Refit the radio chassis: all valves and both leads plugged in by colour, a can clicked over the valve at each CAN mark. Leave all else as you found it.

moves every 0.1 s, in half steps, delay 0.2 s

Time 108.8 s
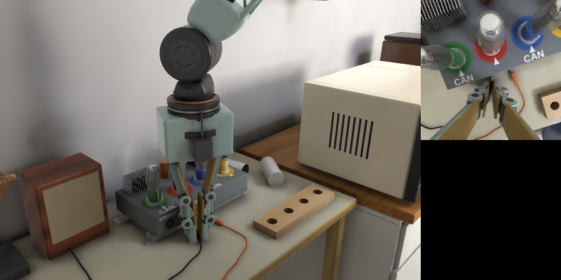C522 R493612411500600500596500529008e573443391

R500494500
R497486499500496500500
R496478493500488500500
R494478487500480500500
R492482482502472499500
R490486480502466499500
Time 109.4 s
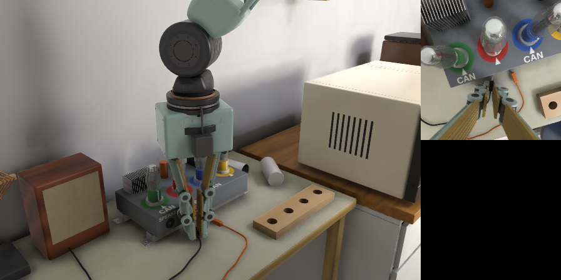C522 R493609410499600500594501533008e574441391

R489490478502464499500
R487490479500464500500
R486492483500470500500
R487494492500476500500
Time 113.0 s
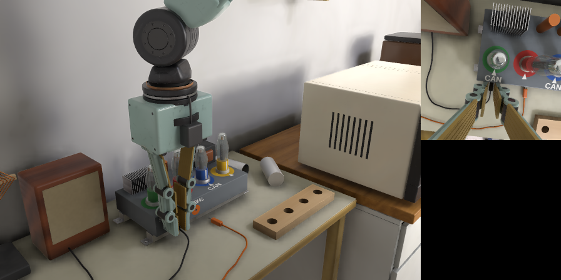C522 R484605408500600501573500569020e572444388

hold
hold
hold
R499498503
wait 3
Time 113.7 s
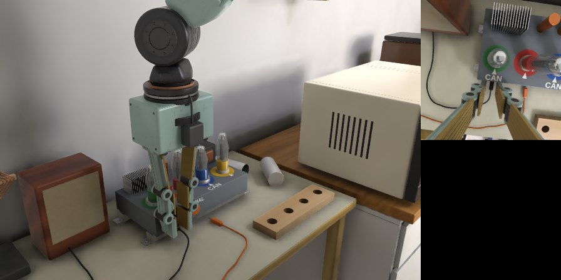C522 R484605408499600501572500569024e572443388

R504490499
R509480501
R523464512500498500500
R538460526499494498503
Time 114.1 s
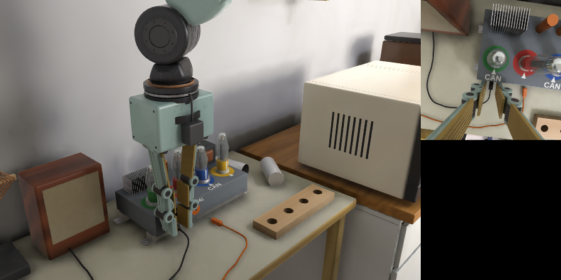C522 R484603408499600501572500569023e572443388

R557468541499492498500
R569484552497492499500
R566512550497492499500
R556530545499492496500
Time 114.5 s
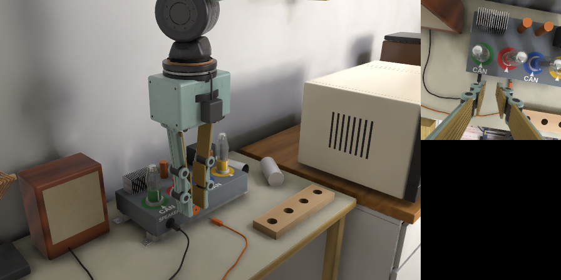C522 R493596414499600501569500572027e578434390

R534536529
R520526517
R508512504
hold
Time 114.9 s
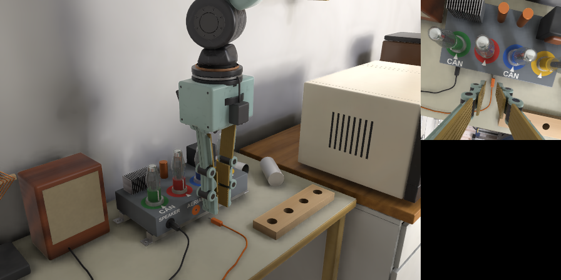C522 R503602422499600499566501575027e582431397

hold
hold
R500512500
R500526500
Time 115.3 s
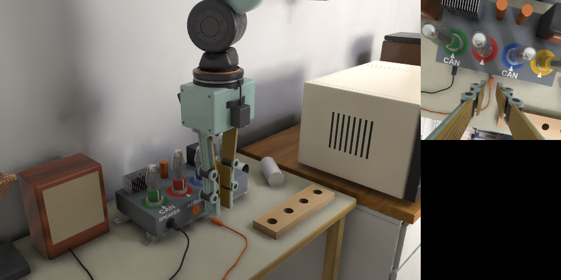C522 R504602422500600500566500575027e581432398

R498540501
R498540501
R500530500
R502520499
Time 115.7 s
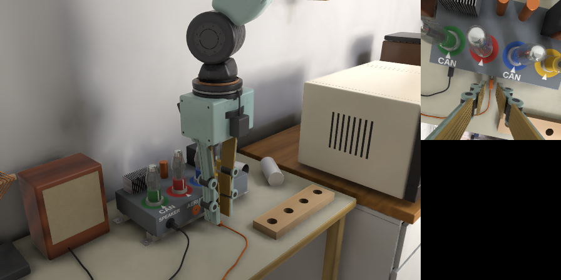C522 R504608422501600500566500575027e579435398

hold
hold
hold
R500500500500500500473
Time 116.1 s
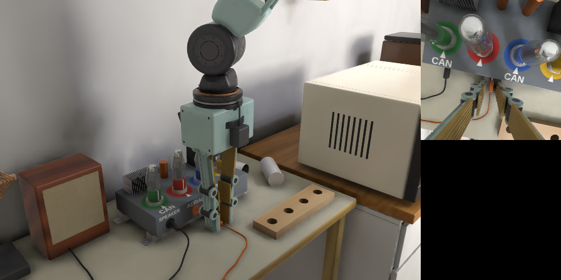C522 R504612422500600500566500575027e578438399

hold
hold
hold
hold
hold
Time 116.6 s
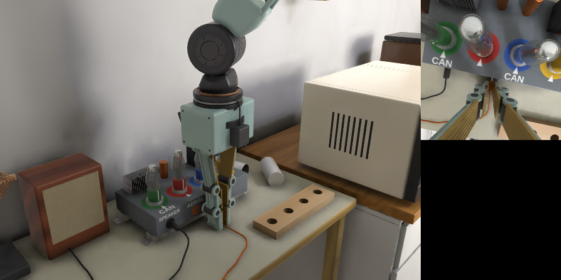C522 R504612422500600500566500575009e578438399

hold
hold
R497494499
R496486495
R493478485500504500500
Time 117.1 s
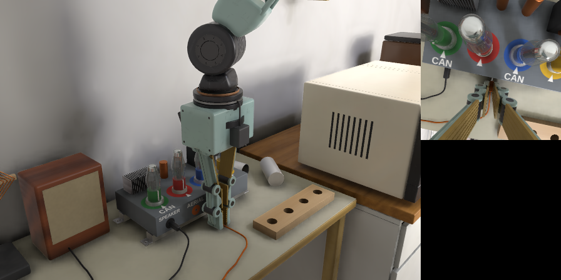C522 R504612422500600500566500575008e578438399

R489474478500508500500
R484474476499510498500
R481478479497510499500
R483486486497506499500
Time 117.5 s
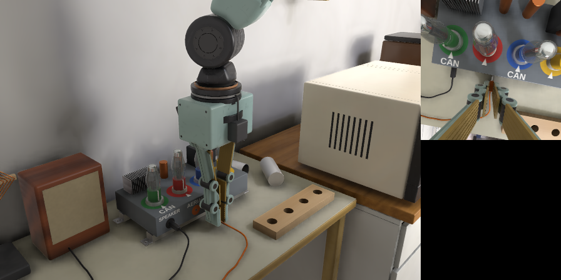C522 R502608419500600500568500573008e579436397

R488494495
hold
hold
hold
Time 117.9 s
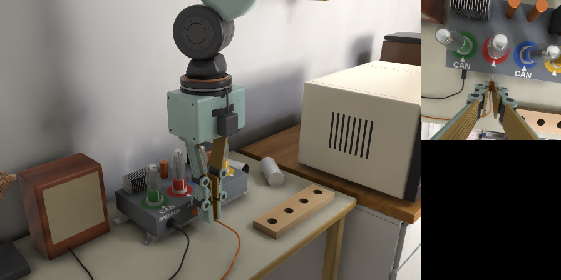C522 R499604416501600499572500570008e578436395

R495498506500502500500
R490498509
R487500512
R487502512
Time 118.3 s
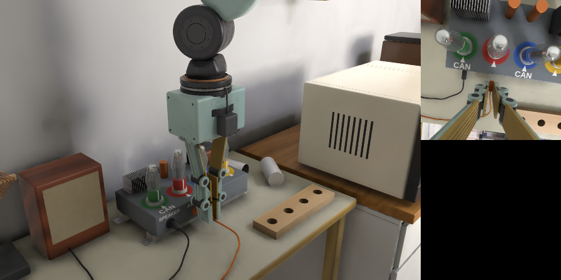C522 R499604417501600499572500569008e578436395

R490502509
hold
hold
hold
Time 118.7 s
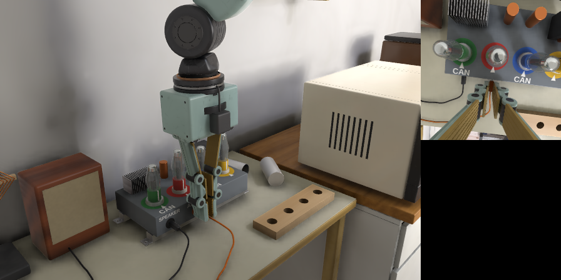C522 R497605418502600498572500569008e577438396

R489498512
R483498518504500505500
R478498522
R474498523506500506500
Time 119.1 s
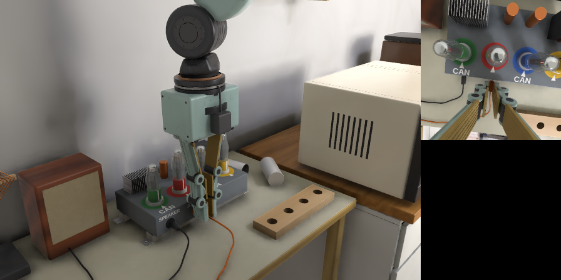C522 R497605419502600498572500569008e577438396

R474498523507500508500
hold
hold
hold
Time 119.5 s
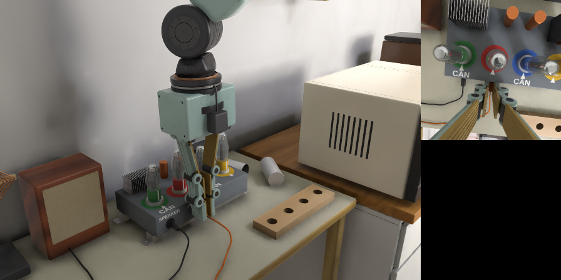C522 R496605419503600499572499569008e576440396

R478498522
R476498522
hold
R478498522507500508500
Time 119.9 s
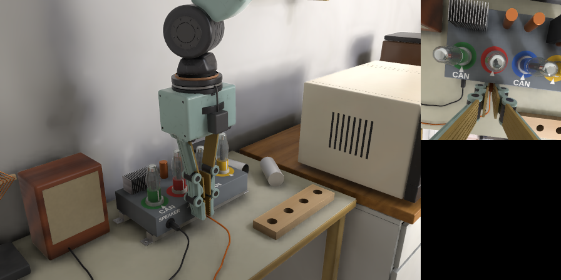C522 R496605420502600499572499569008e576440397

hold
hold
R488498510501500504500
R498498501499500503500
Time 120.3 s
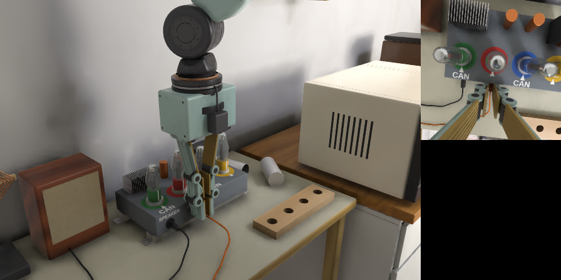C522 R495605420502600499572499569008e576439397

R500498500
hold
hold
R501498502501502497515
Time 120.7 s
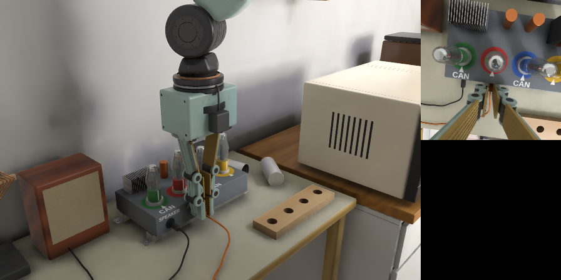C522 R495605420500600498572501569008e577439397

hold
R500498500500500500500
hold
hold
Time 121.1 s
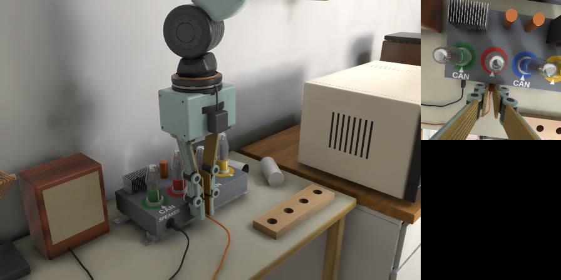C522 R495604420502600499572500569016e577439397

hold
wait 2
R502488499
R504476501499498503500
R516460510497496505500
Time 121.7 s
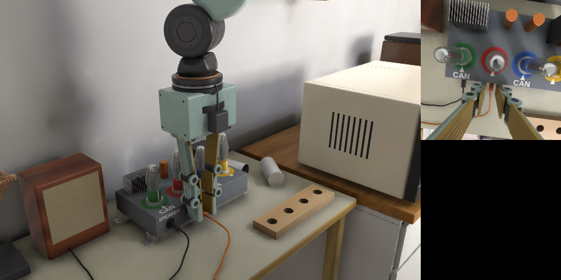C522 R495604420501600499572500569023e577439397

R531458524496494508500
R551462542494494508500
R569470560494494506500
R577478572494496506500
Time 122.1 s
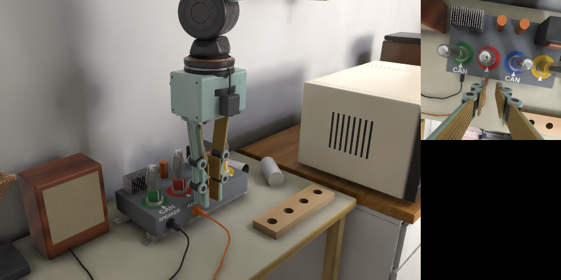C522 R500597423497600497570504571024e582431398

R581480575494494506500
R575482577493494504500
R566484582493494504532
R544488591495494504500
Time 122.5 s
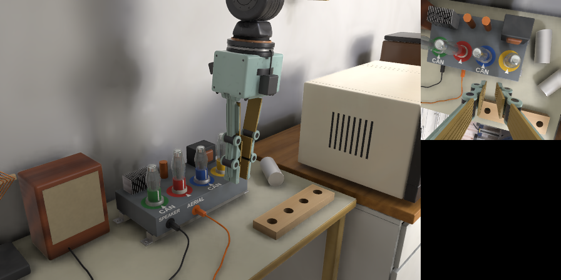C522 R516592437491599493566511574024e593421409

R523492598495494504500
R497500602495494504500
R478506603495494506500
R458512597496494508500
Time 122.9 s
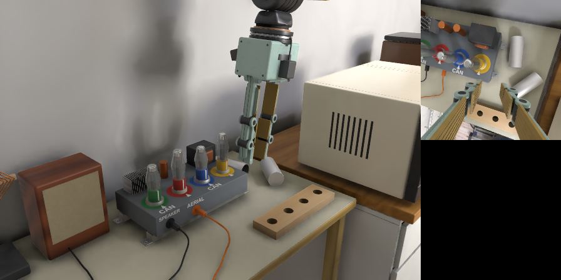C522 R524589456487598488563517576054e602418423

R442516588496496508500
R438524574498496507500
R443528560501496508500
R464526539
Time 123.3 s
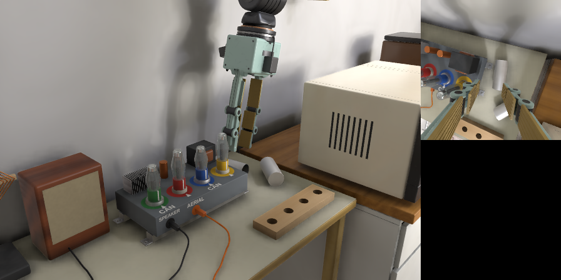C522 R515592476484597483559523578056e602430436

R481520521502500506500
R493510504
R496504499
hold
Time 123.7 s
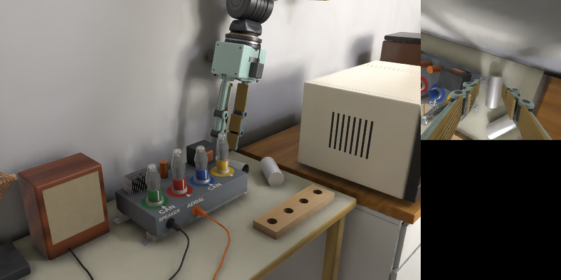C522 R509596483482597482556525579056e598441443

hold
R500518500501500502495
R499534498
R499554498
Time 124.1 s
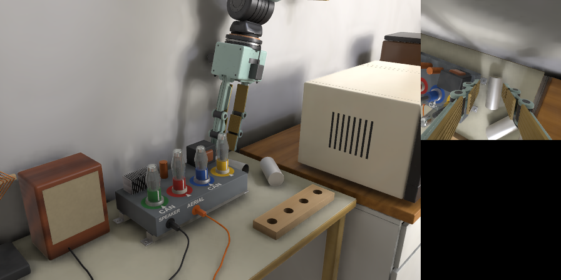C522 R508597483481597483556525579056e598441443

R499554498500502500500
R500544500
R500528500
R500510500
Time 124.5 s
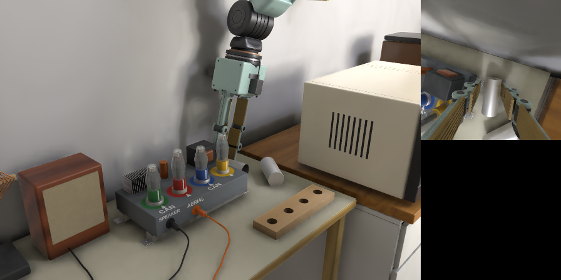C522 R508607483481597483557525578050e596447444

hold
R500500500
R500498500500500500480
hold
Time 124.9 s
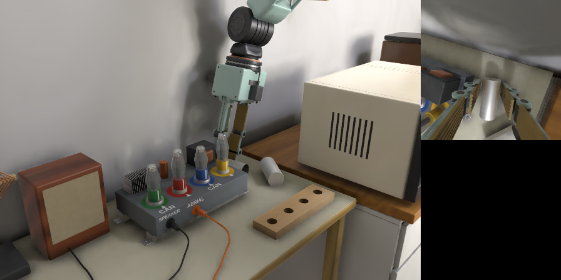C522 R508609483481597483557525578051e595449445

hold
hold
hold
hold
hold
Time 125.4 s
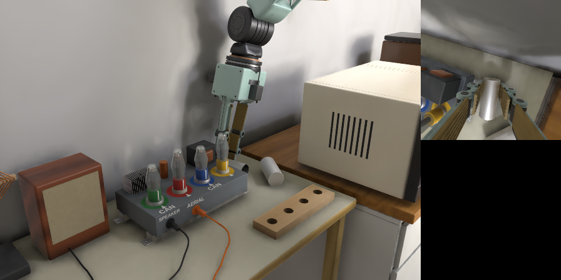C522 R508609483481597483557525578038e595449445

R500500500500500500492
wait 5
R500492500
R500482500
R500466500503502503500
R500454500506504505500
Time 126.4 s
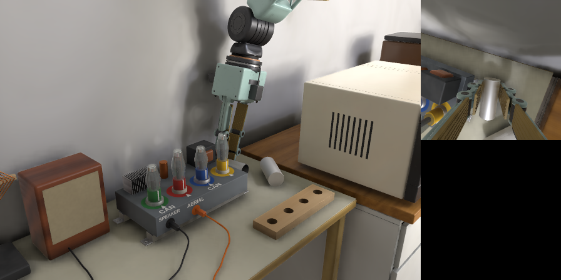C522 R508609483481597483557525578037e595448445

R499444498511508509500
R497438499517512514500
R499436498520516517500
R499436498522520516500
